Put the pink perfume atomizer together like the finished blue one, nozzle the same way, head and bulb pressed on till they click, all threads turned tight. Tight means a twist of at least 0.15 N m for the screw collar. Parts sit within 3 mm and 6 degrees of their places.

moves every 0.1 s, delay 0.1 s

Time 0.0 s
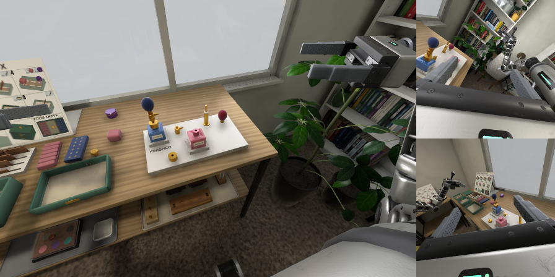C546 R545531328404508528528502596110e596587274 L425544304592507539538458418110e391581225

hold
B500500506
B500500520
R499500500 B500500538
L499500499 B500500553
B500500561
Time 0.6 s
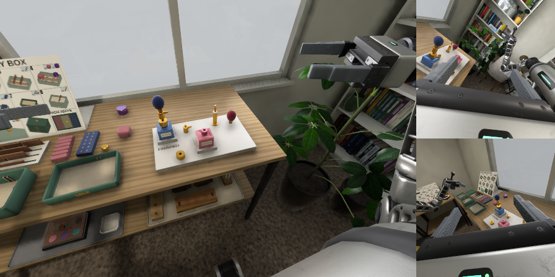C546 R544531331404508526526502597110e598587275 L426544304591507541540458419110e393581227

R499500500 L499500499 B500500560
B500500552
B500500538
R501500500 L501500501 B500500520
hold
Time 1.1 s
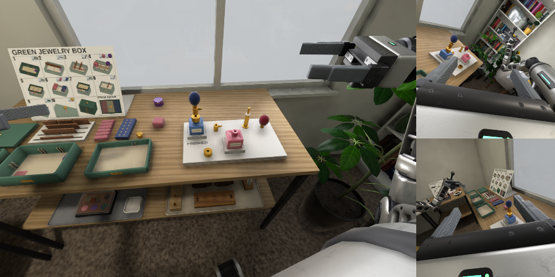C546 R545530324404508527527502596110e598586269 L426543299591507540539458418110e393580220

R502500500 L502500501
hold
L500500500
hold
hold
R499506505497502498460
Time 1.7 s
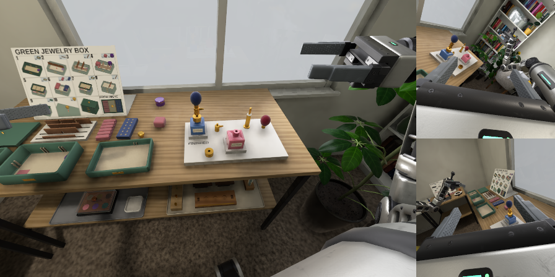C546 R547530324404508527528502596110e598586269 L427543299592507539539458418110e393580220

R498515511494506494460
R497527521490511490460
R495537529486516487463
R495542534483519485500
R496544535483521484500
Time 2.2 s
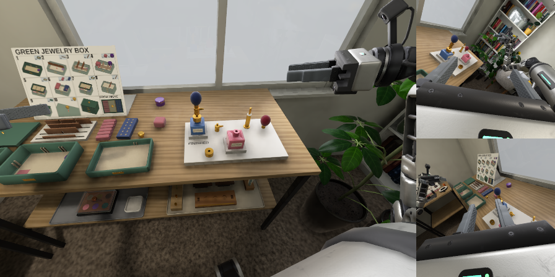C546 R545542334413528541546512588040e602583267 L427543299592507539539458418110e393580220

R496545535484523485500
R496545535485525486500e511481513
R497545535486526486500e506480521
R499544535487526486500e500481527
R501543534489527486500e490489532
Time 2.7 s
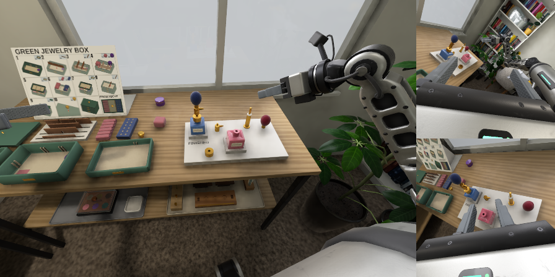C546 R543566353448562558581516556040e609573272 L427543299592507539539458418110e393580220

R502543533490527487500e477501534
R502541531492526488500
R502537528494523489500
R501526520496516492500
R500516512498509496500
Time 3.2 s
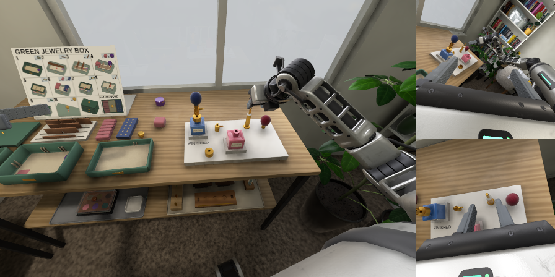C546 R543588369490579561599502513040e597573288 L427543299592507539539458418110e393580220

R500507505
R500502502500502500500
hold
R499500500500500500500
R500501500500500500490
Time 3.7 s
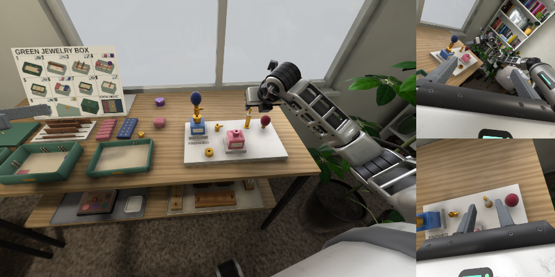C546 R543590371496579561600500507040e593575290 L427543299592507539539458418110e393580220

R500503502
R500506505
R499511509501499500500
R499515512
R499517512
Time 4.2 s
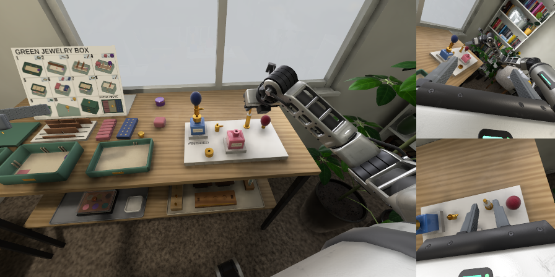C546 R543593373495579561600500508030e592575291 L427543299592507539539458418110e393580220

R498515511
R499510508
R500506505
R500503502
hold
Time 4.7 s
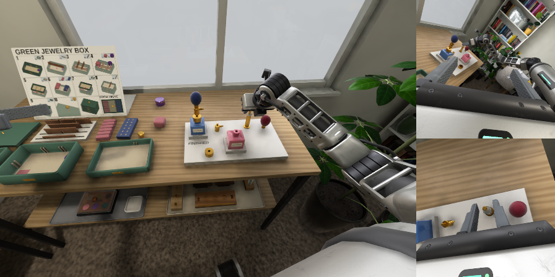C546 R543600378495579561600500508030e590577291 L427543299592507539539458418110e393580220

hold
R500500500500500500470
hold
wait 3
R500499500
R500497500
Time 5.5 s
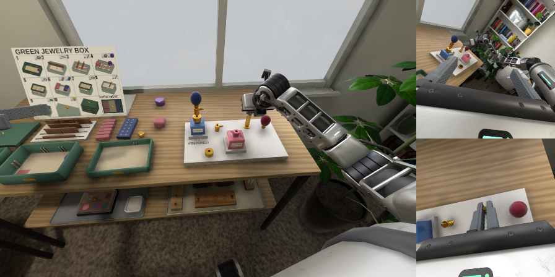C546 R543600378495579561600500508006e589577291 L427543299592507539539458418110e393580220

R500493500
R500485500
R500475500
R500468500
R500465500
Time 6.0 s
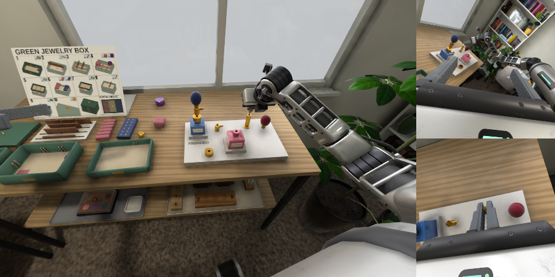C546 R543594378495579561600500508006e589575293 L427543299592507539539458418110e393580220

R497467496
R493472489500498500500
R488481479500496500500
R482489469500494500500
R478496463499493500500
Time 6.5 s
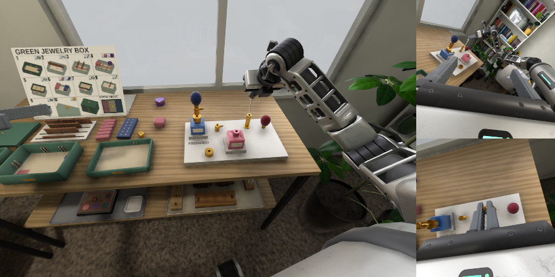C546 R540578373493579561599500511006e589571297 L427543299592507539539458418110e393580220

R476499461499493500500e507499496
R477503462499494500500e507499496
R481505467500494500500e503503495
R486507476500495500500
R491506487
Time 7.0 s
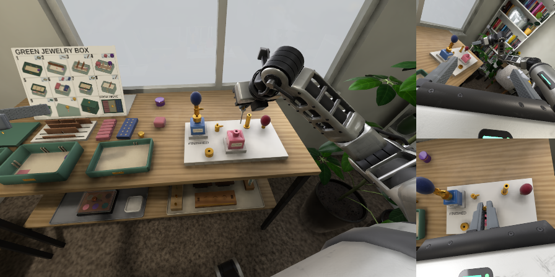C546 R528578354486579560597500523006e592571294 L427543299592507539539458418110e393580220

R496504495
hold
hold
R500500500
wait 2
R499502500
R499506500499499500500
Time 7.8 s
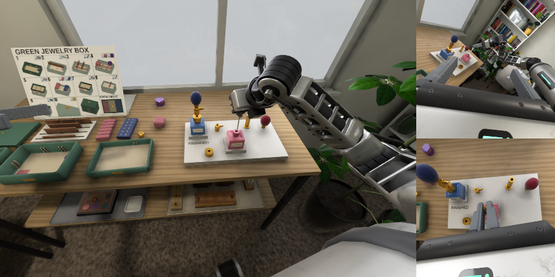C546 R526579350485579560597500525006e592573293 L427543299592507539539458418110e393580220

R499512500
R500518500
R500522500
R500523500
R500521500
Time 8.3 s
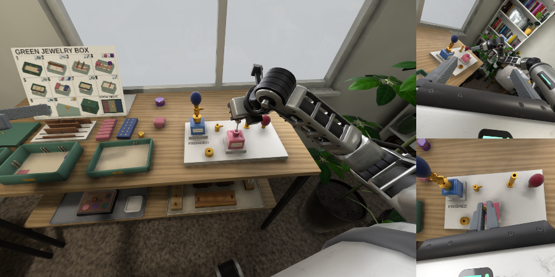C546 R526585350484579559597500525006e593575290 L427543299592507539539458418110e393580220

R500518500
R500514500
R500510500
R500506500
R500503500
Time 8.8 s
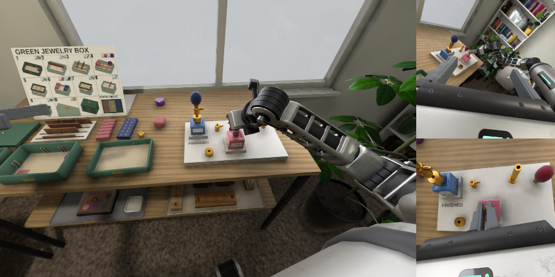C546 R526595350484579559597500525006e594577287 L427543299592507539539458418110e393580220

hold
hold
R500500500
hold
R500500500500500501540
R500500500500500501540
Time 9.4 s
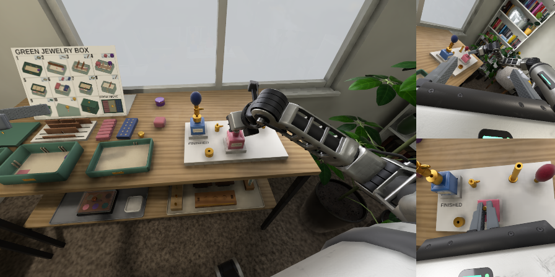C546 R526596351484579559597500525007e594577286 L427543299592507539539458418110e393580220

R500500500500500500529
hold
R501497499
R501493497
R501486493500498498500
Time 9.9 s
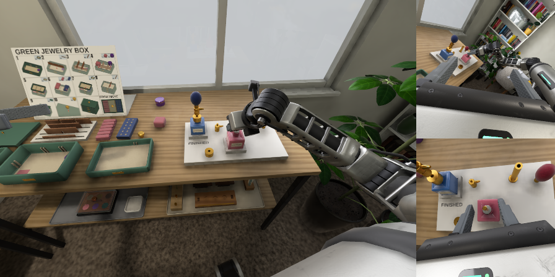C546 R526595350484579559597501525050e595577286 L427543299592507539539458418110e393580220

R500480488499493494500
R494479487497484487500
R486486488494473480500
R479494490493466477500e482481530
R477501492492462476500e480479529
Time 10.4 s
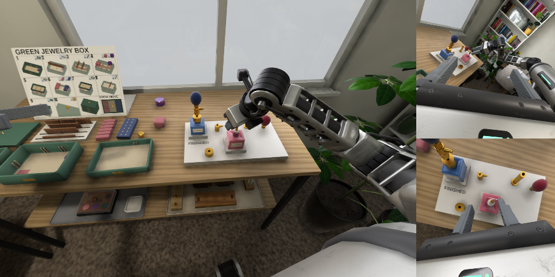C546 R522587344486586550583482553050e592572294 L427543300592507539539458418110e393580220

R476507493492460477500
R475511494491459480500
R476514495490458482500
R479516495490457484500
R481519495490456486500
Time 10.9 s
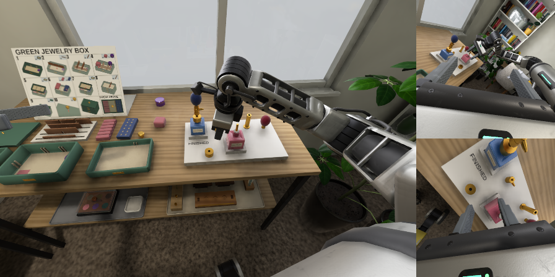C546 R509592341493596527514474596050e580564306 L427543299592507539539458418110e393580220

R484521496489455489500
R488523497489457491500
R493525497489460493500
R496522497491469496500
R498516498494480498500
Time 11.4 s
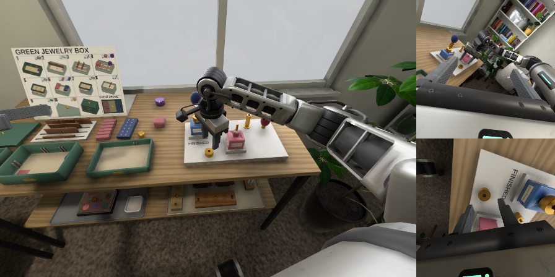C546 R503605339499600504440496580050e570562311 L427543299592507539539458418110e393580220

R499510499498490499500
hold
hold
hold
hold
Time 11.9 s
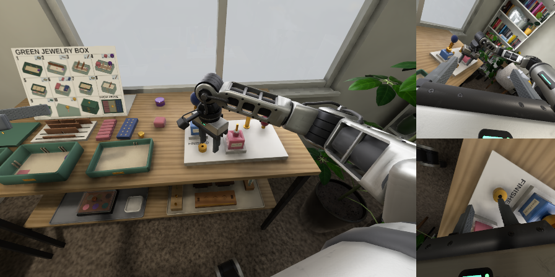C546 R502608339500600501430500571050e569562311 L427543299592507539539458418110e393580220

hold
hold
R497499503501494500500
R492498507503487500500
R484496512505476498500e484496505
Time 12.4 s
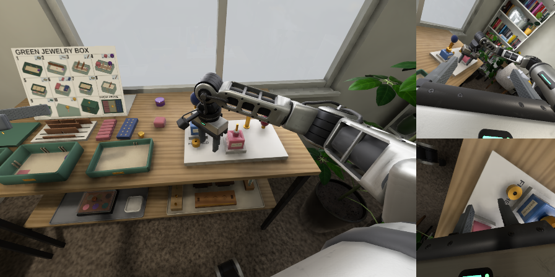C546 R502608340500600502426499567050e568562311 L427543299592507539539458418110e393580220

R478495516508467497500
R476496518509464496500
R479500518508467496500
R486503513505477497500
R493505507503487498500
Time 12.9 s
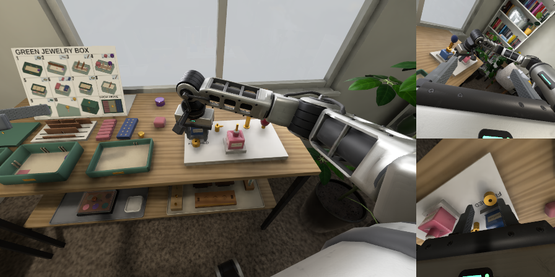C546 R492606347501599514402498521050e559558314 L427543299592507539539458418110e393580220

R497503503
R499501501
R500500500500500500500
hold
R500501500500500500494
R500505501
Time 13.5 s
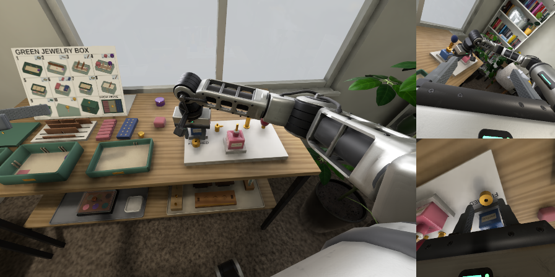C546 R490608349502598517400500509050e557558315 L427543299592507539539458418110e393580220

R500511502
R500518503
R500523503
R500520503
R500512502
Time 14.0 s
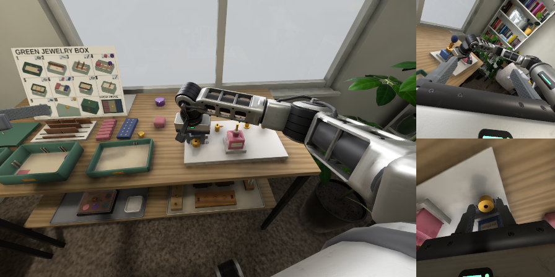C546 R490616350502599517400500509044e556560314 L427543299592507539539458418110e393580220

R500505501
hold
hold
hold
R500500500500500500481
hold
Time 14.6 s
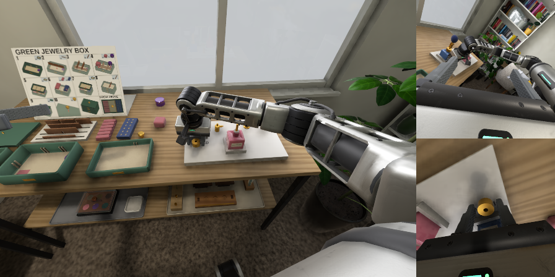C546 R490618351502598517400500509044e555561313 L427543299592507539539458418110e393580220

hold
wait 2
R500499500
R500496500
R500491500
R502482500500499500500
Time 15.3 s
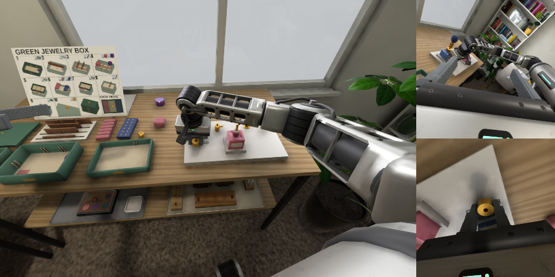C546 R490618351502598517400500509031e556561313 L427543299592507539539458418110e393580220

R506471500500497500500
R514464500500494500500
R523462499500492500500e525487502
R532465498499490500500
R538470498499490500500
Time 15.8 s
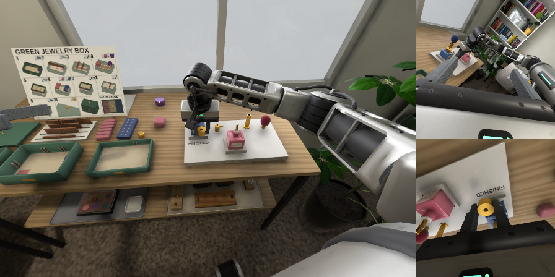C546 R497600350499598518400499500031e563555315 L427543299592507539539458418110e393580220

R542474498500490500500
R544478497500489499500
R543483497500490499500
R540489498499491500500
R530495499499493500500
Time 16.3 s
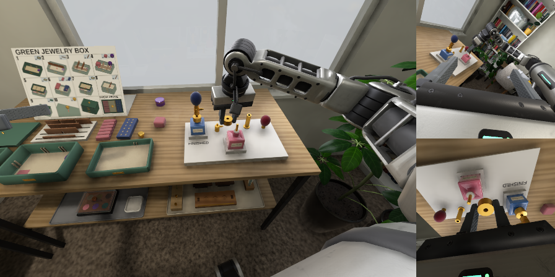C546 R517589349497598518402500482031e584548311 L427543299592507539539458418110e393580220

R517500499
R507502499
R503502500500500500500
hold
hold
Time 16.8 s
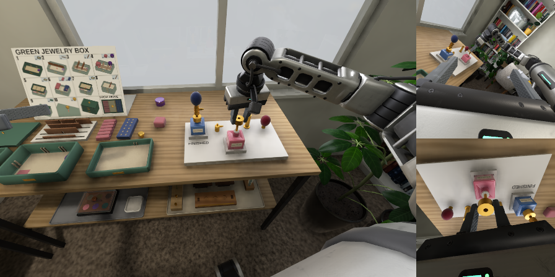C546 R526588349496598517403500476031e592547307 L427543299592507539539458418110e393580220

hold
R499501500
R499503500
R499507500
R499510500
R499513500501500499500
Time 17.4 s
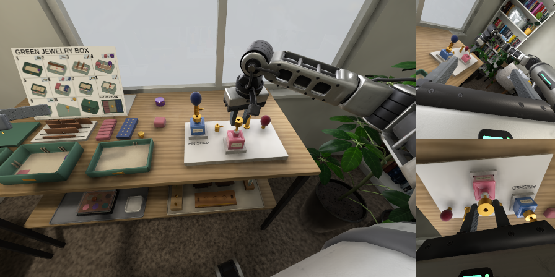C546 R526590349495598517403500476031e592547307 L427543299592507539539458418110e393580220

R500515500
R500514500
R500511501
R500508500
R500505500
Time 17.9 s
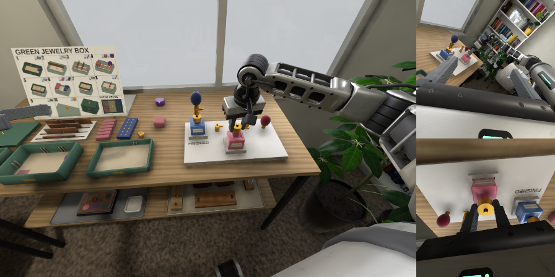C546 R526597349496598517403501476031e592550306 L427543299592507539539458418110e393580220

hold
hold
hold
R501500500
R501501500499500500500
R501503500
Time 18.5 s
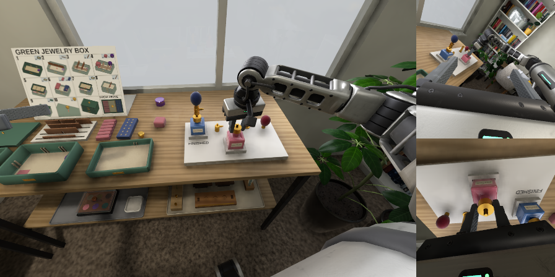C546 R526598349496598518403501476031e592550306 L427543299592507539539458418110e393580220

R500504500
R500504500
R500503500500500501500
hold
hold
